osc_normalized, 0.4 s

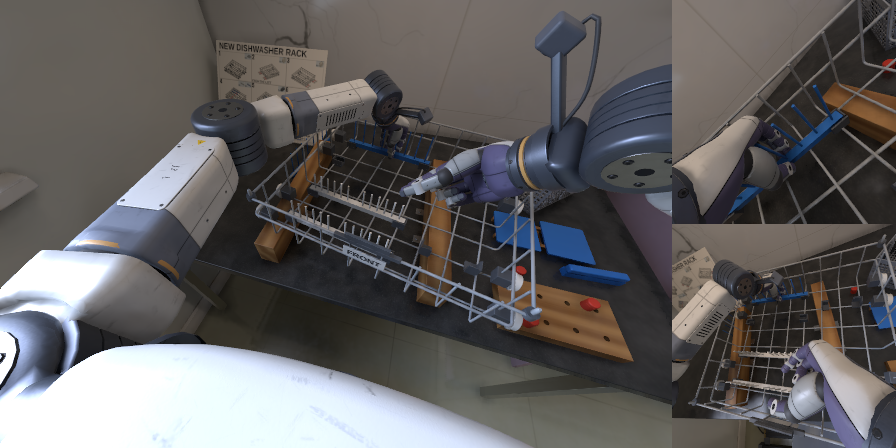R 413 -18 260, -14 81 -57, 84 -20 -50, 27, tips 16 18 125, 15 76 126, 7 43 74, -10 40 66, -21 39 60. L 743 26 95, -1 -1 -100, -94 33 0, 7, tips 16 -34 124, 21 -57 125, 8 -56 125, -13 -53 121, -28 -53 110. Base. Camera 120 22 510, 59 17 -79, 28 -96 0

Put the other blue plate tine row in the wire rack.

[0.000, 0.000, 0.000, 0.000, 0.000, 0.000, 0.43, 0.000, 0.000, 0.000, 0.000, 0.000, 0.000, 0.000, 0.000, 0.000, 0.000, 0.000, 0.000, 0.000, 0.000, 0.000, 0.002, -0.001, -0.073, 0.000, 0.000, 0.000, 1.00, 0.000, 0.000, 0.000, 0.001, -0.004, 0.006, -0.005, 0.007, -0.006, 0.000, 0.000, 0.000, 0.000, 0.000, 0.000, 0.000, 0.000, 0.000]
